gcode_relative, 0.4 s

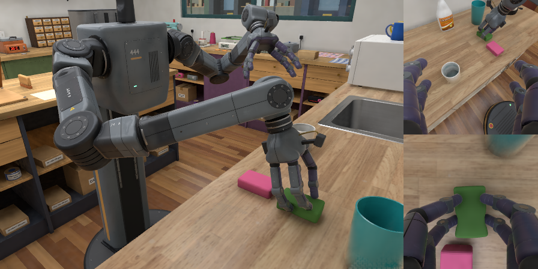R 760 -86 952, 40 2 -92, 5 -100 0, 30, tips 22 -24 175, 22 26 176, -22 32 177, -22 -32 176. L 496 251 1171, 60 -50 -62, -62 -78 2, 151, tips 22 88 176, 22 -88 176, -22 -88 176, -22 88 176. Camera 931 -684 1381, -57 71 -41, 78 62 -1

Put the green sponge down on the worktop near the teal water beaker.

T1 G91 G1 X0.8 Y1.9 Z-6.9 A0.0 B0.0 C0.0 S27.5
T2 G91 G1 X0.0 Y0.1 Z0.0
